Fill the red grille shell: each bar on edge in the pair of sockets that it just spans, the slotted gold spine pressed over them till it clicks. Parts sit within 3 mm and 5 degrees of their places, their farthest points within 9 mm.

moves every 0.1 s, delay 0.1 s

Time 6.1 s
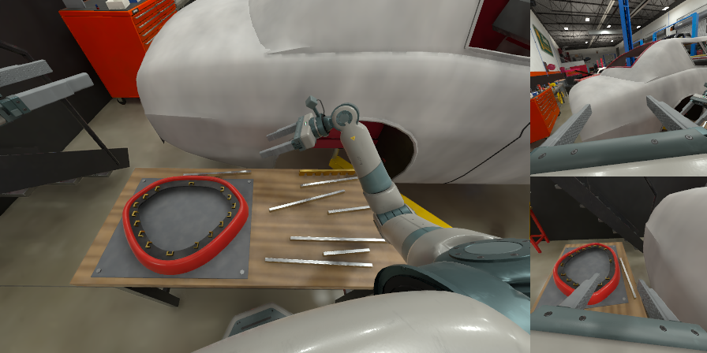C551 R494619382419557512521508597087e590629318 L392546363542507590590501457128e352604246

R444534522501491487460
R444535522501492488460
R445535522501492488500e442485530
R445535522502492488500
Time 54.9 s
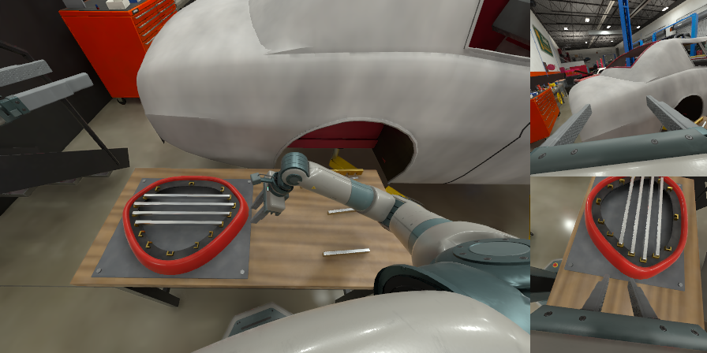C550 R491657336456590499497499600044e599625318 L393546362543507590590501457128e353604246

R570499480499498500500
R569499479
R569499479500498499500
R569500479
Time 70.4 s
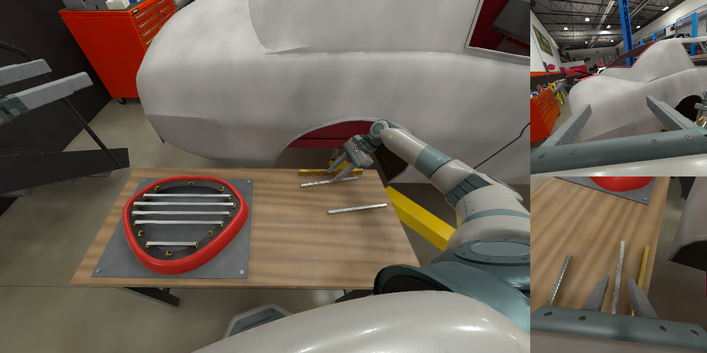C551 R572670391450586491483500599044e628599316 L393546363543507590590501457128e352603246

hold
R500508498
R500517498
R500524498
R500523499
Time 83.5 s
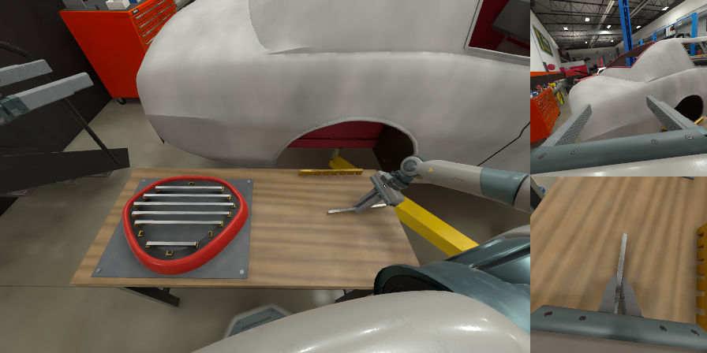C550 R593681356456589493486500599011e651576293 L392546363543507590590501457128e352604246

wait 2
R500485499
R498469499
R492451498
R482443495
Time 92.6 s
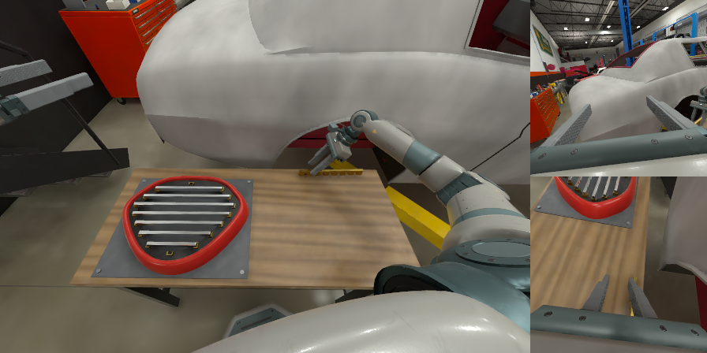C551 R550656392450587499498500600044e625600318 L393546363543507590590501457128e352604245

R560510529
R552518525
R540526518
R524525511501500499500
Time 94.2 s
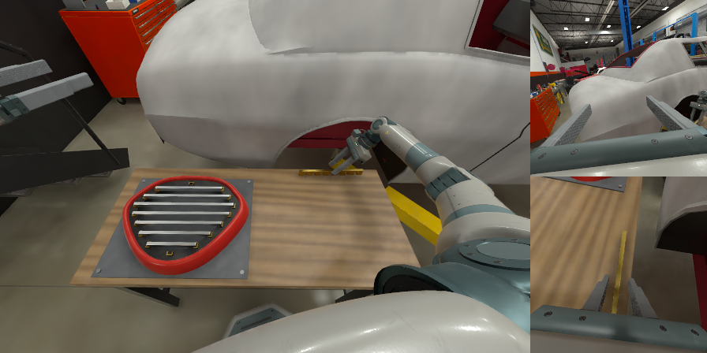C551 R577675405449586499497500600044e619602322 L393546362543507590590501457128e352604245

R499503498
hold
R499499498500500500460
R500499499500500500460
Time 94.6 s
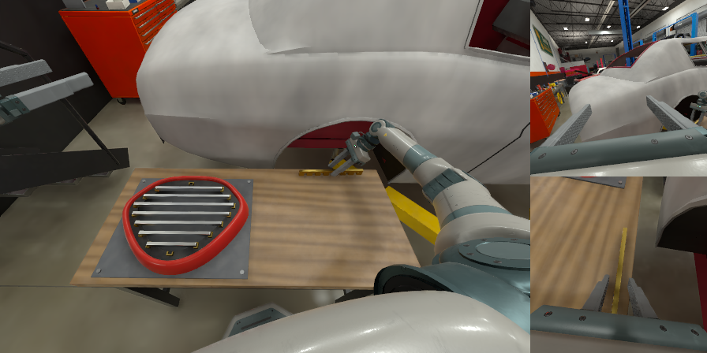C551 R577677405449586499498500600044e619602322 L393546362543507590590501457128e352604245

R500499499500500500460
hold
hold
hold
R500485499
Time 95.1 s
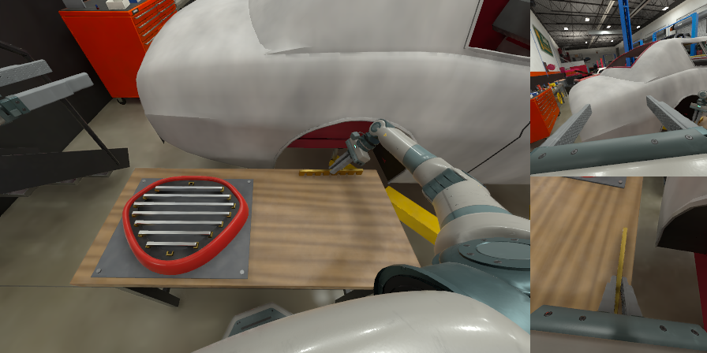C551 R577677405450586499498500600012e619602323 L393546362543507590590501457128e352604245

R498470499e506493499
R493451497
R485442493500502500500
R470445487500506500500
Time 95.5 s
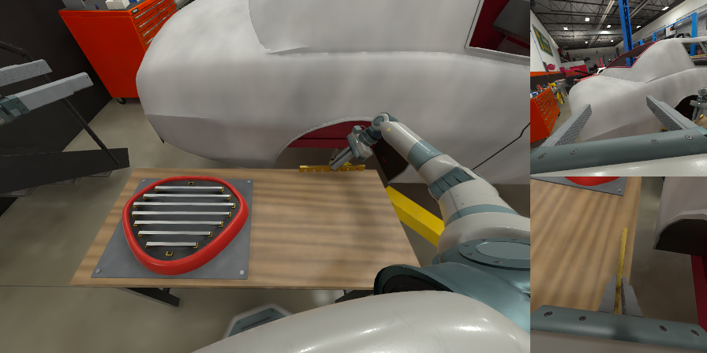C551 R576667405450587499498500600012e621600321 L393546362543507590590501457128e352603245

R456455482500511501500
R443470478500515501500
R438481476500517501500
R435490475500519501500
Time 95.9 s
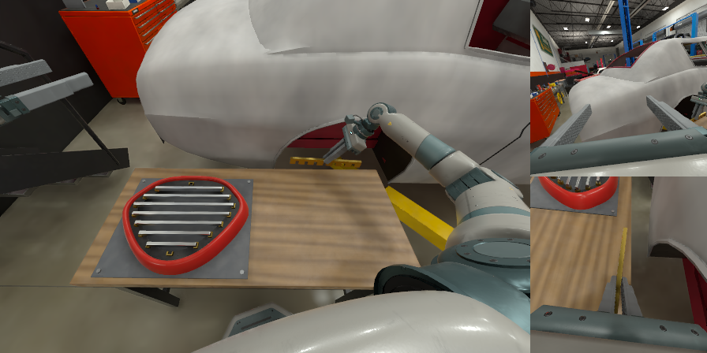C551 R561653400451587506511500599012e628596318 L393546362543507590590501457128e352604245

R435495475500520501500e492519495
R434497475500520502500
R434498475500520502500
R435498475500520501500
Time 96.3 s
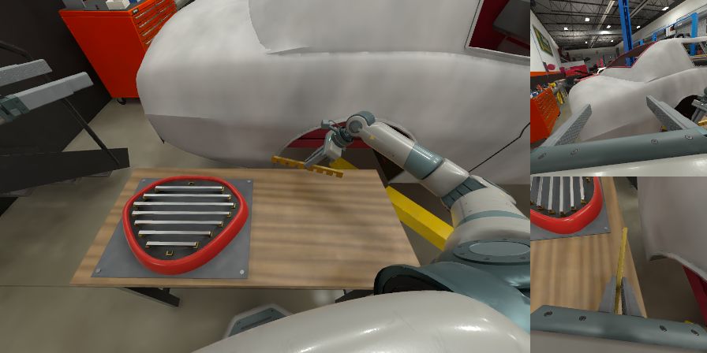C551 R539652392453587517534499594012e627601315 L393546363543507590590501457128e352603246

R435498475500519501500
R435498475500519501500
R436497475500519502500
R436497475500520502500
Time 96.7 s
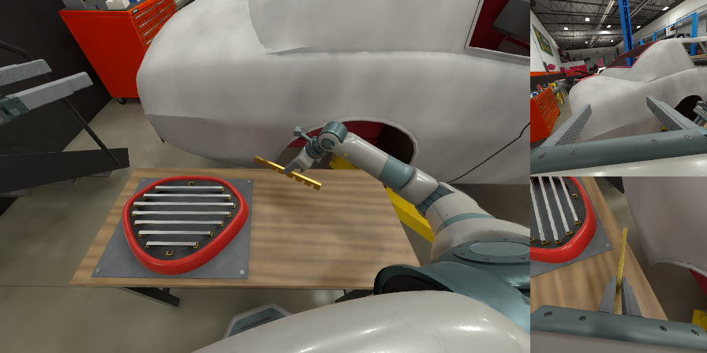C551 R515652383459587529557500582012e612614319 L393546363543507590590501457128e352603246

R437497475500520501500
R436498474500520501500
R436498474500520501500e421534505
R436498474500520501500e421525507
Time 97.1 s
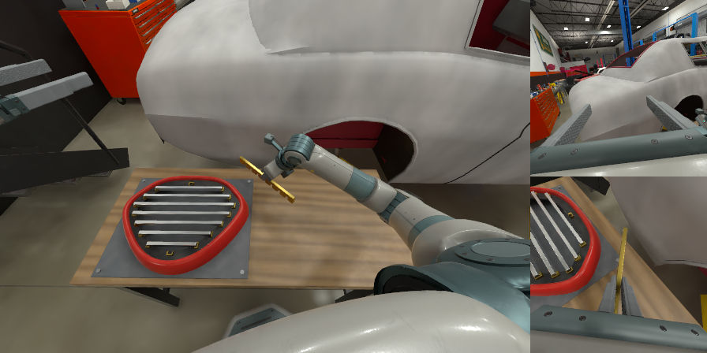C551 R496652375466586537573500568012e596623321 L393546362542507590590501457128e352603246

R437498474500520501500e426509516
R438498474500520500500e431493526
R438498474500519501500e432483529
R438497474500519501500e428477529
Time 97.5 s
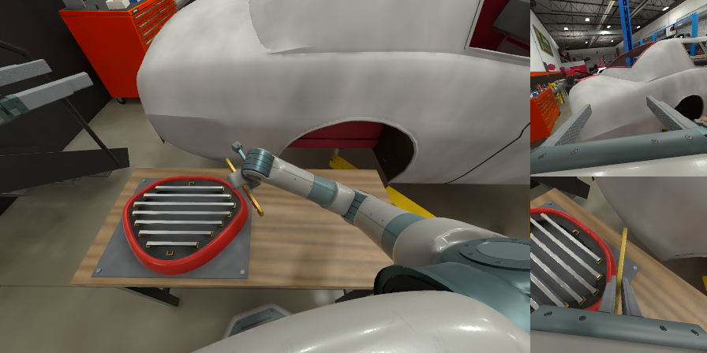C551 R472652366477587545589500546012e565627328 L393546362542507590590501457128e353603246

R439498474500519501500e425473525
R439498474500520501500e421470521
R439498473500520501500e419467515
R439497473500520501500e417464509
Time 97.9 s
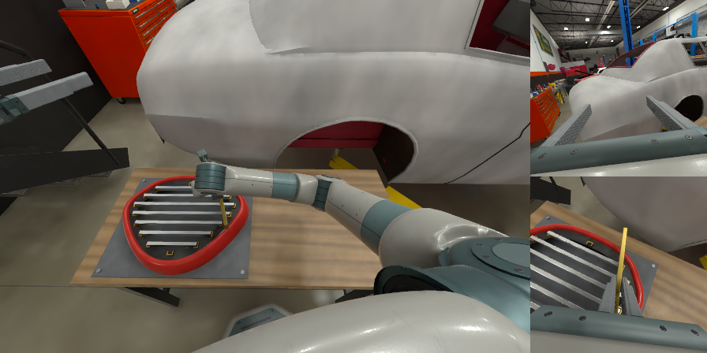C551 R453652358487586548596500527012e546620334 L393546362542507590590501457128e353603245

R439498473500519501500e417461503
R439500473500516501500e420458498
R441503474500513501500e426458493
R450509478500508501500e440463491
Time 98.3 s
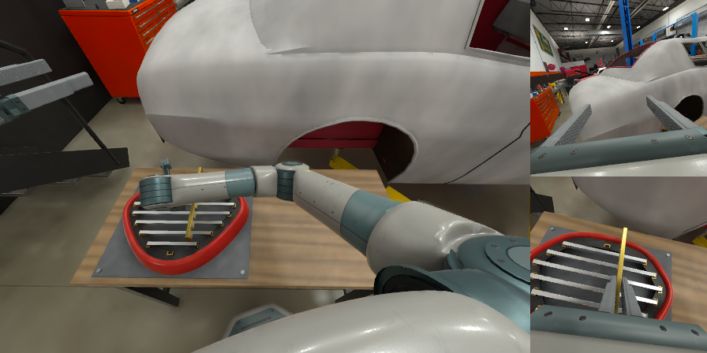C551 R432653350498586550600500505012e519608336 L393546362542507590590501457128e353603246

R463514483e455470492
R479512490e474482495
Re488491498
hold
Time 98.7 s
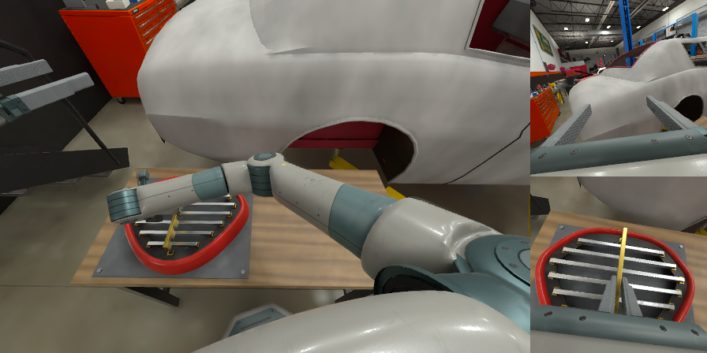C550 R420658345500586550600500500012e502597334 L393546363543507590590501457128e354603246

hold
hold
hold
R501498498501501500500
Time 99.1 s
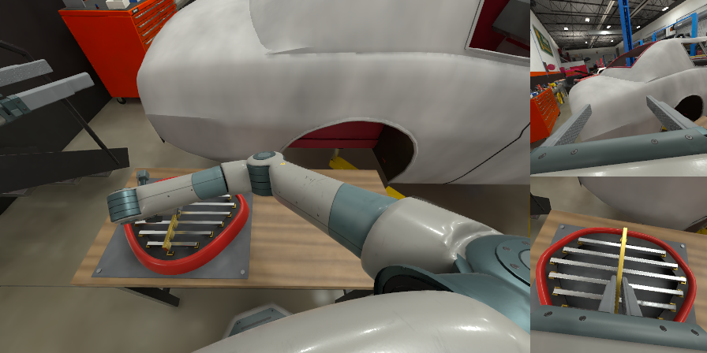C551 R419658344500587550600500500012e502597334 L393546362543507590590501457128e353604246

R501499499
R502502498e496498499
R503506498e497497500
R502508498e496495501
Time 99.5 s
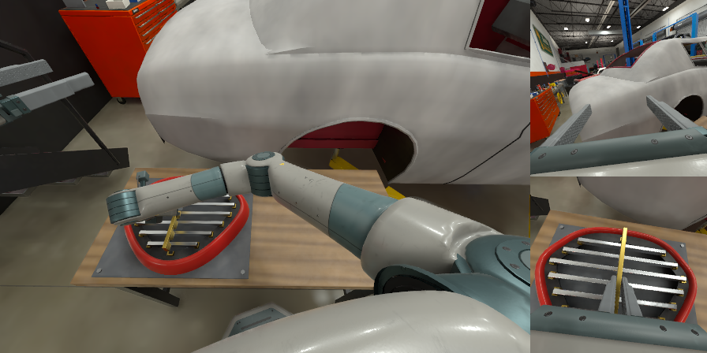C551 R419659344500586551600500499012e501597334 L393546362543507590590501457128e353603246

R502509499e495496500
R502509500e495494501
R501507500e495493501
R501506499e495493501
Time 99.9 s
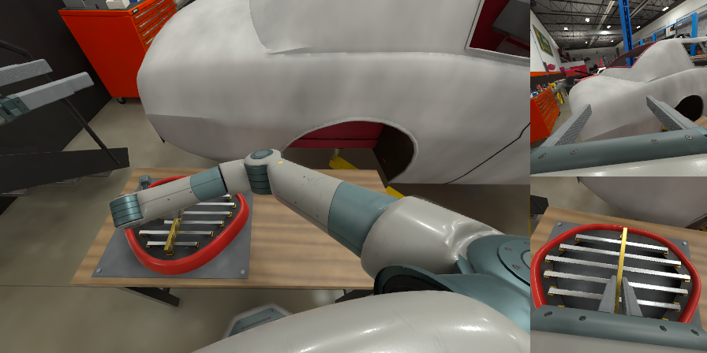C551 R420662344501586551600500499012e501595334 L393546362543507590590501457128e353603246

R501505499500500500500e495493500
R502505499e496495500
R502503500
R502502499
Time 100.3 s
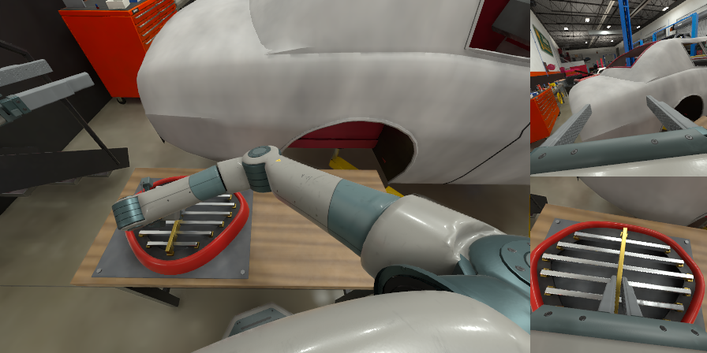C551 R420665344501586551600500499012e500593334 L393546362543507590590501457128e353603246

hold
hold
R501503499
R501506499499500500500
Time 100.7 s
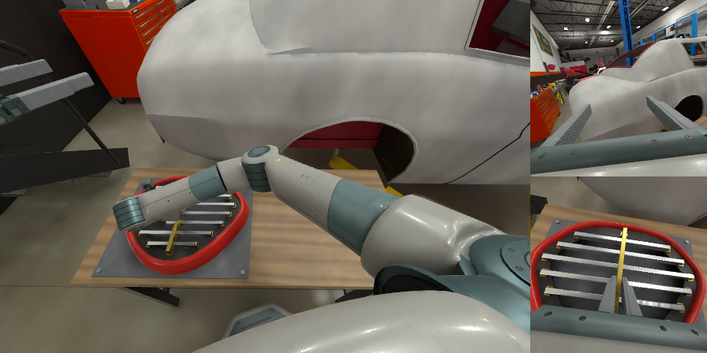C550 R419665344501586551600500499012e500593335 L393546363543507590590501457128e353603246

R501510499498500500500
R502513499
R502516499497501500500
R501516500
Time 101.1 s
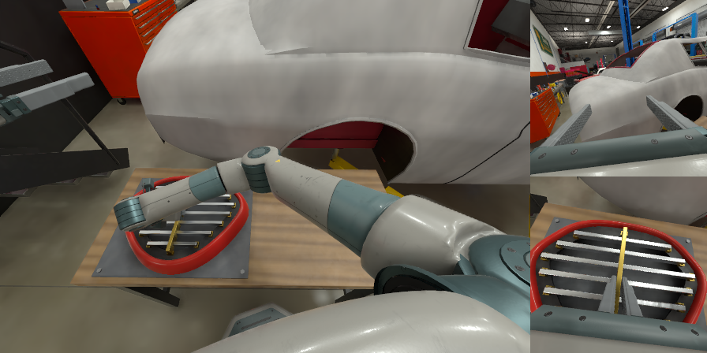C550 R419666345500586551600500499012e499594335 L393546363543507590590501457128e353604246

R501516500497501500500
R501516500
R501517500
hold
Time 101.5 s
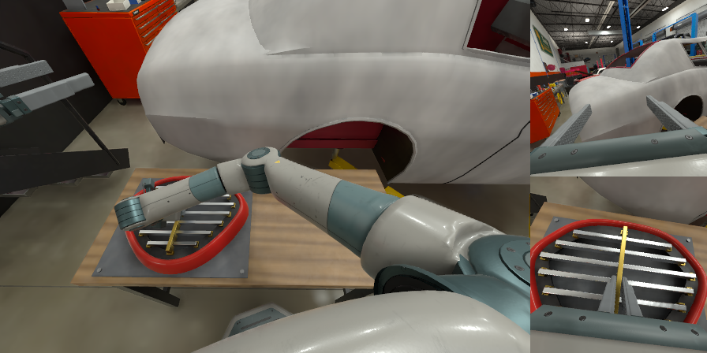C550 R418667345500586550600500499012e498594335 L392546363543507590590501457128e352604247

hold
R501513500
R501509500498500500500
R501504500499500500500
R501500500500500500500
R501498500
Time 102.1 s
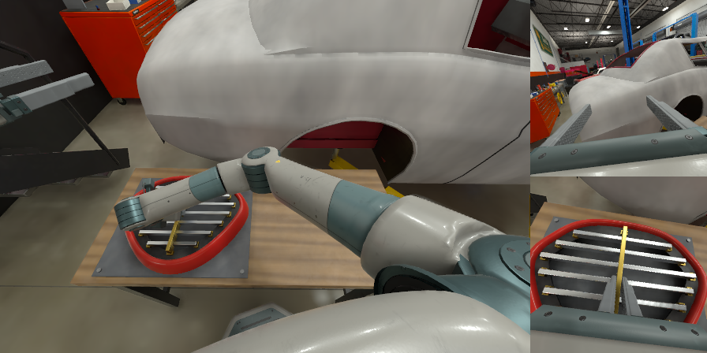C550 R419667345500586550600500499012e499594335 L392546363543507590590501457128e353604247

R501496500501500500500
R501495500
hold
hold
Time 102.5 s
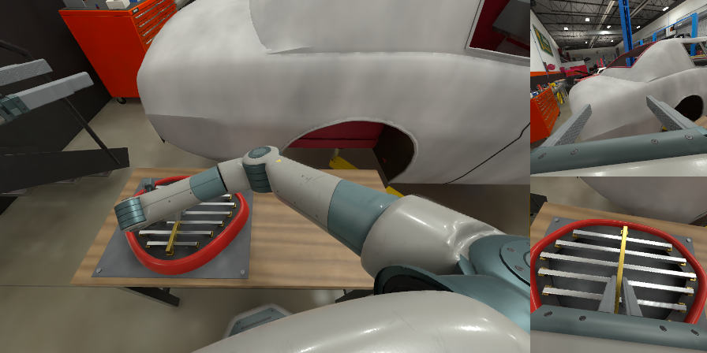C551 R420666344500587550600500499012e500594334 L393546363543507590590501457128e353603246

R501481500
R502466499
R509447494e498464516
R519441487e500451521
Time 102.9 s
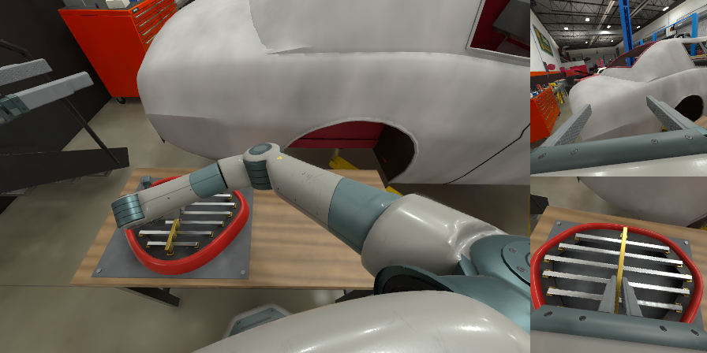C551 R420658344500586550600500499012e501589337 L393546362543507590590501457128e353603246

R531446480e507448524
R541453474e511445524
R549460469e510439521
R553464467e510436518
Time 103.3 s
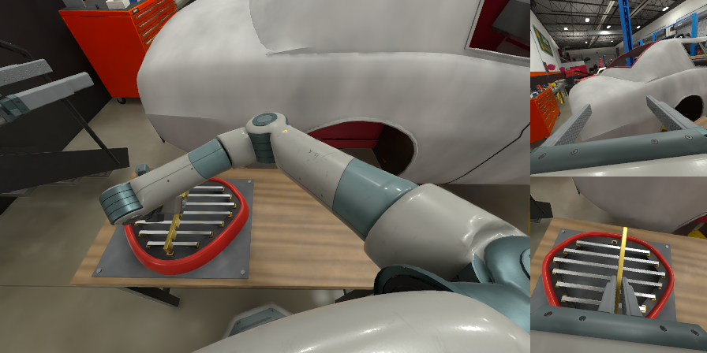C551 R431642336499586551600501499012e504571345 L393546362543507590590501457128e353603246

R554467466e508437513
R552470467e507447508 Le501501501
R545475473e507462506
R535480479e504470503 Le501500502
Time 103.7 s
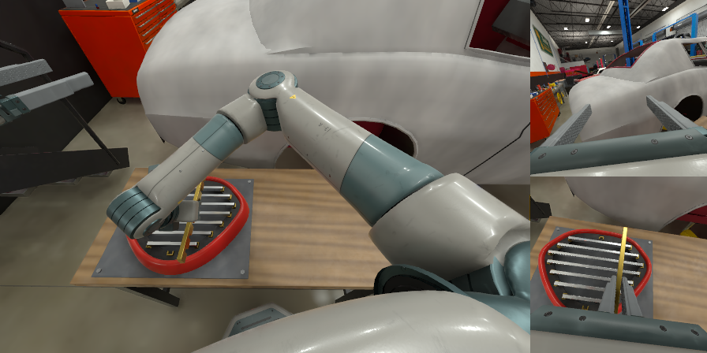C550 R448632326500586551600501499012e506552349 L393546362543507590590501457128e353604246

R522488487e502481501
Re500488500
R505497497
hold
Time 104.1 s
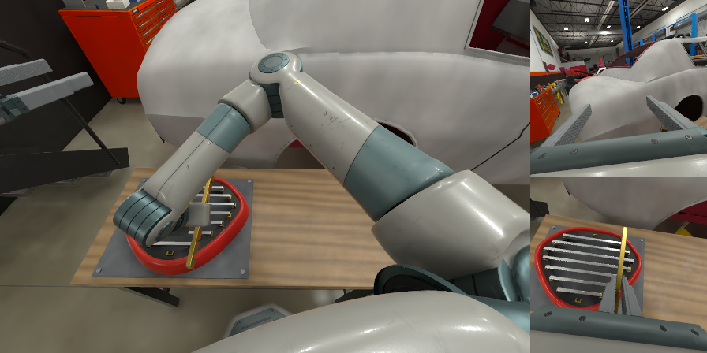C551 R453629323500586551600500499012e507547349 L393546363543507590590501457128e353604246

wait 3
R502499499
R503499499
hold
hold
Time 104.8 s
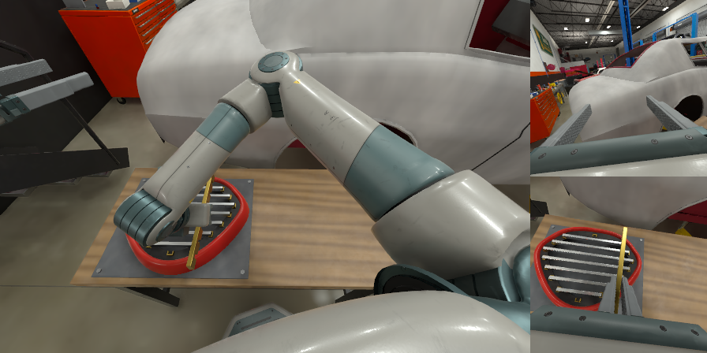C551 R453629323501586551600500499012e507547349 L393546362543507590590501457128e353604246

hold
hold
R494504503
R485510509
R474518516
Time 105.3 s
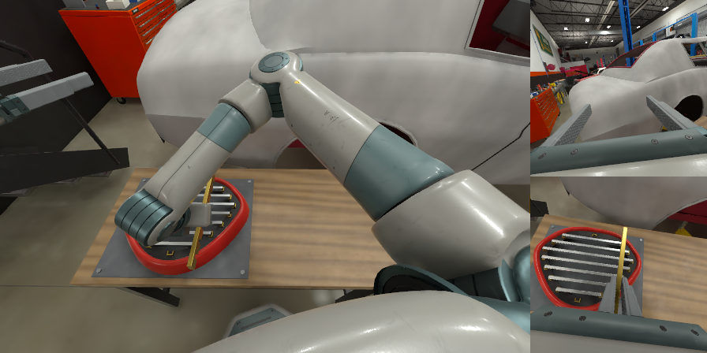C551 R453629323501586551600500499012e507547349 L393546362543507590590501457128e353604246

R466523521500500500500
R460527525
R458529527
R457531528500499501500
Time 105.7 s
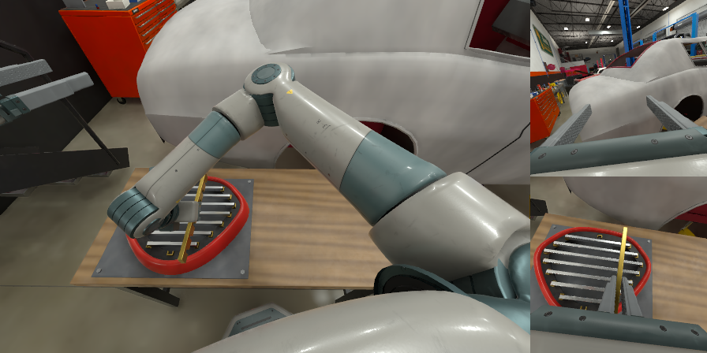C551 R443637330502586550600499498012e503552347 L393546362542507590590501457128e353604246

R458531527
R460532525
R465532523
R473530517e483522485
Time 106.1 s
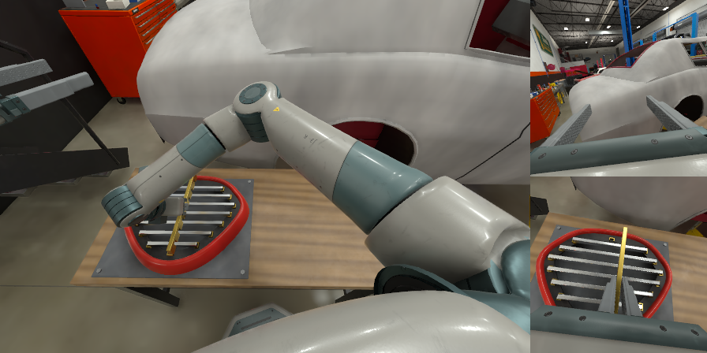C551 R426650340502587550600499499012e496562342 L393546362542507590590501457128e353603246

R482525511e487517488
R491516505
hold
hold
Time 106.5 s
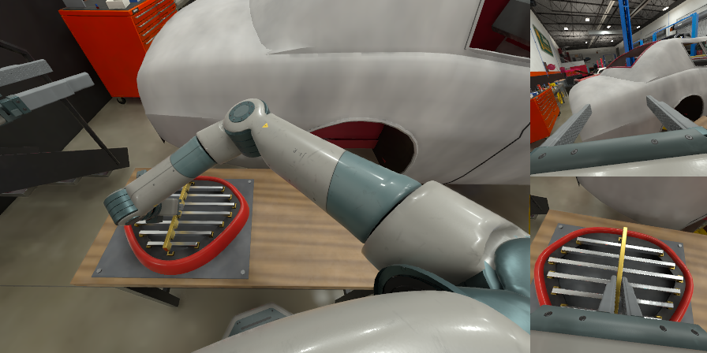C551 R420658344501587550600499499012e493566339 L393546362543507590590501457128e354604246

hold
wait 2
R501501499
R501505499
R501508499
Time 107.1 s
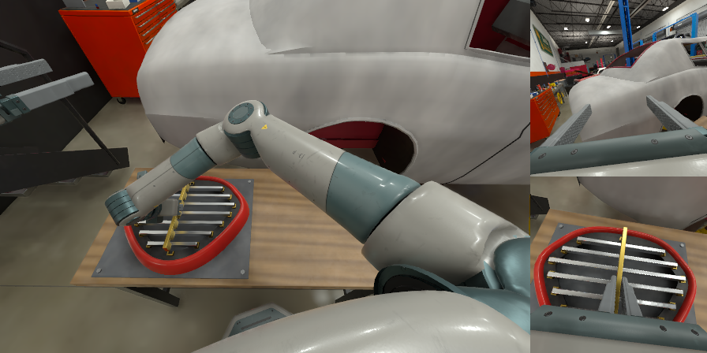C551 R420659344501587550600500499012e493567339 L393546362543507590590501457128e353603246

R501509499
R501508499
R501508499
R501507499
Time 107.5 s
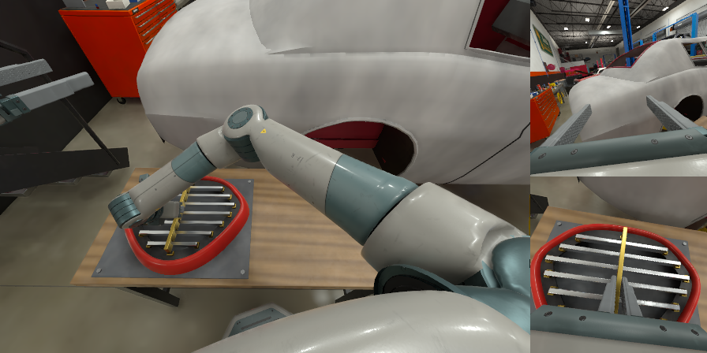C551 R420662344501587550600500499012e492570338 L393546362543507590590501457128e353603246

R502506499
R502504499
R502503499
hold
